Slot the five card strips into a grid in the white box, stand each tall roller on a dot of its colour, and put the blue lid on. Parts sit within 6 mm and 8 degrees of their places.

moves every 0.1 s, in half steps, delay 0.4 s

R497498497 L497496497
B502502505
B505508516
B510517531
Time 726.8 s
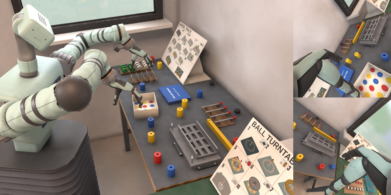C532 R473644477500600500599500484081t513490603i518589604m503590605e446589406 L485653572500600500401500516081t513510603i518411604m503411605e406632619

R502498507 B515525545
B518531557
B520535564
B521536568
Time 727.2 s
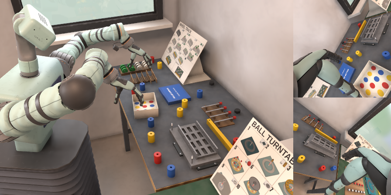C532 R474644481500600500599500487081t513490603i518589604m503590605e449589409 L483652576500600500401500512081t513510603i518411604m503411605e405631621

B520536568
B519534563
L494494495 B517530555
B514524544
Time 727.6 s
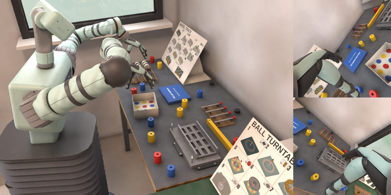C532 R485645514499600500600501505081t513490603i518589604m503590605e470589435 L476653609500600499400500494081t513510603i518411604m503411605e391631637

B509516530
B504508515
hold
hold
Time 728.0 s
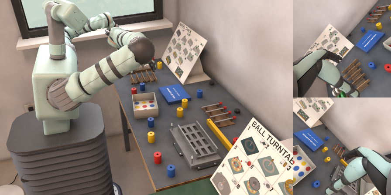C532 R487644548500600499597500524081t513490603i518589604m503590605e489589469 L461653640500600499403500476081t513510603i518411604m503411605e372632651

hold
hold
hold
hold
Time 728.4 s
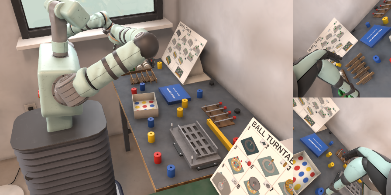C532 R487644555500600500596500528081t513490603i518589604m503590605e493589479 L457653645500600500404500472081t513510603i518411604m503411605e366631655

hold
hold
L510508501t500497501i500503501m500504500
L525524511t500491501i500509501m500509500
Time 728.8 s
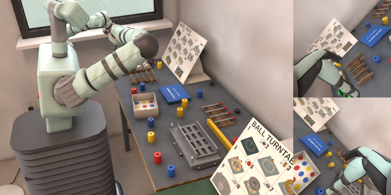C532 R487645555500600500596500528081t513490603i518589604m503590605e493589480 L457653646500600499404500472081t513510603i518411604m503411605e366632655

L544542519500502500500t500488501i500511501m500512500
L560558525500504500500t500488500i500512500m500512500
L568564529501504498500t500489500i500510500m500512500e552482513
Re500500500 L569566530500504497500t500489500i500511500m500512500e561514512
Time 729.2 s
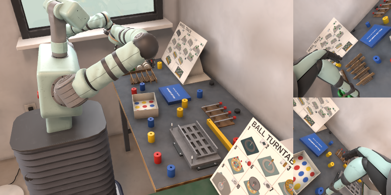C532 R487644555500600500596500527081t513490603i518589604m503590605e493589480 L459655646500600500404500472081t513509604i518413605m503413605e366631655

L568566531500504497500t500487500i500511500m500512500e563560509
L571568531503506497500t500488500i500511500m500512500
L573568528503506497500t500490500i500512500m500512500
L572570527501506498500t500491500i500506500m500505500
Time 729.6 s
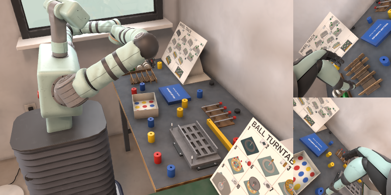C532 R487644555500600500596500528081t513490603i518589604m503590605e493589480 L472669652499600499403499475053t513494605i518428606m504428605e375627657

L569568524t500497500i500505500m500504500
L563564522501504498500m500501500
L542550515t500494498i500507498m500504499
L522536505t500498500i500501500m500501500
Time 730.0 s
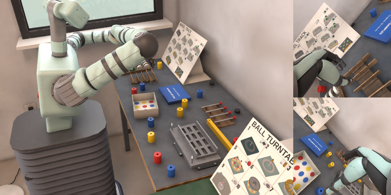C532 R487644555500600500596500528081t513490603i518589604m503590605e492589480 L488685660500600499402500479026t513480605i518442606m504443605e390642658

L507518501t500495499i500503499m500502499
Lt500501500i500498500m500499500
Lt500501500i500498500
hold
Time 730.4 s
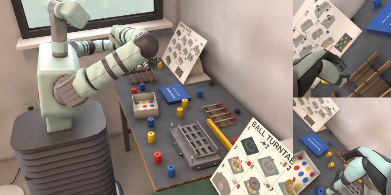C532 R487645555500600500596500528081t513490603i518589604m503590605e492589480 L500698665499600499402499481016t513476604i518448605m504446605e403654654

hold
hold
L498494496
L498492496
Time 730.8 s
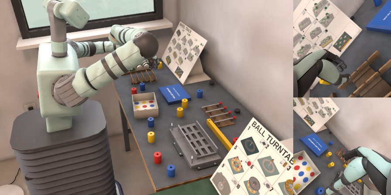C532 R487644555500600500596500528081t513490603i518589604m503590605e492589480 L500700665500600500402500481016t513475604i518447605m504446605e404656653

L497492497
hold
hold
L500512497
L500530497t500498500i500502500m500502500
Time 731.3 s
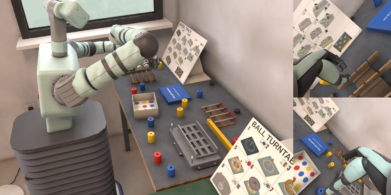C532 R487644555500600500596500528081t513490603i518589604m503590605e492589480 L500699665500600500402500481018t513475604i518445605m504445605e404656653

L497536497t500496500i500504500m500504500
L497530497501498498500i500504500m500504500
L498516496t500496500i500504500m500504500
Lt500497500i500504500m500504500
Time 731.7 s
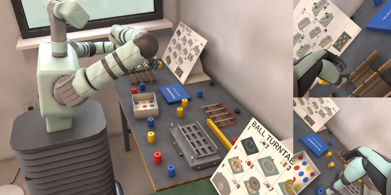C532 R487644555500600500596500528081t513490603i518589604m503590605e492589480 L500702665500600500402500481017t513475604i518445605m504445605e404657653

Lt500497500i500504500m500505500
L498496499t500497500i500505500m500505500
Lt500497500i500505500m500505500
Lt500497500i500505500m500505500
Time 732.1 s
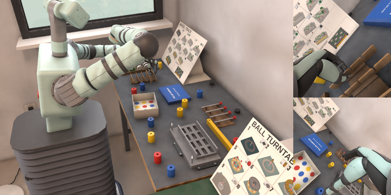C532 R487644555500600500596500528081t513490603i518589604m503590605e492589480 L500708665501600500402501480008t513471604i518450605m504450605e404660651

L498492499t499500500i500502500m500500499
L498478499t500495498i500503498m500500499
L498460496t501493497m500501499
L497438485t501492497i499503498m500502499
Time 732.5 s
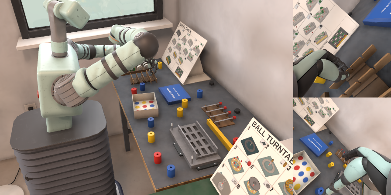C532 R487644555500600500596500528081t513490603i518589604m503590605e492589480 L500708665501600500402501480001t513468604i518455606m504455605e404660651

L494424466t501494498i499504499m500503499
L491438437500502500500
L489464412500504500500
L486484399500504500500
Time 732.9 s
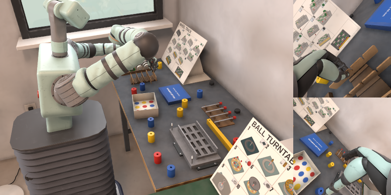C532 R487644555500600500596500528081t513490603i518589604m503590605e492589480 L500702664500600500402500480000t513467604i518456605m503455605e404658652

L487496395500504497500
L487500395500504497500
L486500393498504499500e518530489
L486500393498506499500
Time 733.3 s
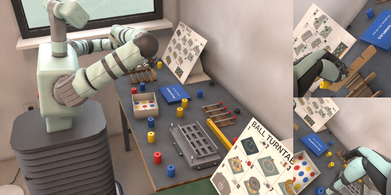C532 R487644555500600500596500528081t513490603i518589604m503590605e492589480 L498691649501600501402501482000t513467604i517456606m503456605e402653655

L487500395500506497500
L487500395500504497500
L486500396500504497500
L486500396500504497500
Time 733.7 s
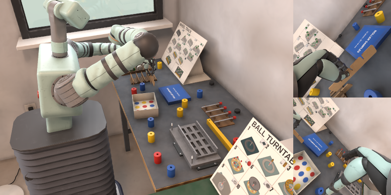C532 R487645555500600500596500528081t513490603i518589604m503590605e492589480 L496692626503600501401503485000t513467604i517456606m503456605e404657653

L487500397498504499500
L488500400500504500500
L488500406501504498500
L490498428
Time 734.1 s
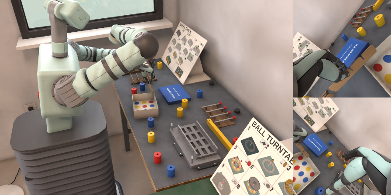C532 R487644555500600500596500528081t513490603i518589604m503590605e492589480 L493693603505600501401505488000t513467604i517456606m503456605e411664648

L492498454
L495498475t500495499i500505498
hold
hold
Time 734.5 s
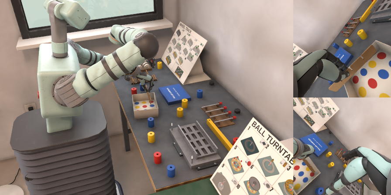C532 R487644555500600500596500527081t513490603i518589604m503590605e492589480 L491693582506600502401507490000t513467604i517456606m503456605e422671639

hold
hold
L500502500496500499500
L503508500493502499500
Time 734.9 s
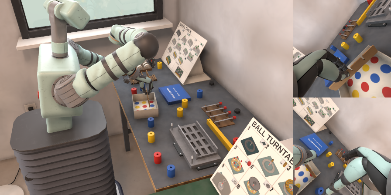C532 R487644555500600500596500528081t513490603i518589604m503590605e492589480 L490693578506600501401506491000t513468604i518457605m503456605e426674635

L501514498
L498522499498500499500
L497530497
L497534497
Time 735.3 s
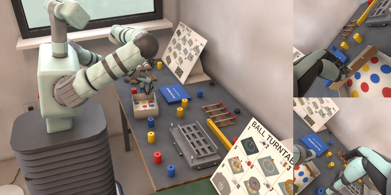C532 R487644555500600500596500528081t513490603i518589604m503590605e492589480 L491694578507600499401507491000t513468604i518457605m503456605e425674635

L498534499
L498532499
L498524499
L498514499
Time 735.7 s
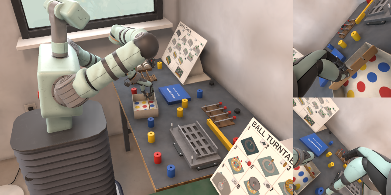C532 R487644555500600500596500528081t513490603i518589604m503590605e492589480 L491700578507600498401507491000t513468604i518457605m503456605e422676635

L498508499
Lt500495498i500503499m500501499
L498498499t500498500i500501500m500501500
L498498499t500501500i500499500m500499500
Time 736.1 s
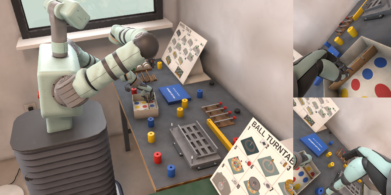C532 R487644555500600500596500528081t513490603i518589604m503590605e492589480 L491707578507600498401507491000t513468604i518457605m503456605e419679635

Lt500502500i500499500m500499500
Lt500502500i500498500m500498500
Lt500503500i500497500m500497500
Lt500505500i500493500m500493500
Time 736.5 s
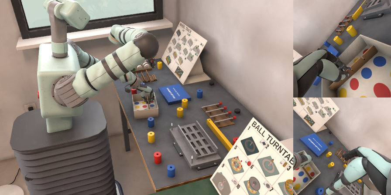C532 R487644555500600500596500528081t513490603i518589604m503590605e492589480 L491708578507600498401507491000t513468605i518456606m503456605e418679634

Lt500503500
hold
hold
hold
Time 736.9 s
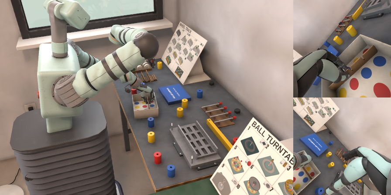C532 R487644555500600500596500528081t513490603i518589604m503590605e492589480 L491709578507600498401507491005t513471605i518453605m503453605e418679634

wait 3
L498478499
L499456502
L498446527
L500446558502498501500t500502500i500498500m500498500
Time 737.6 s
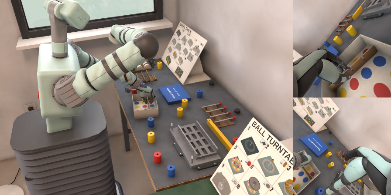C532 R487644555500600500596500528081t513490603i518589604m503590605e492589480 L491708578507600498401507491013t513473605i518448606m503448605e418679634

L500466584500496503500
L498488601500496503500t500502500
L499498607500496503500
L500502608500496503500
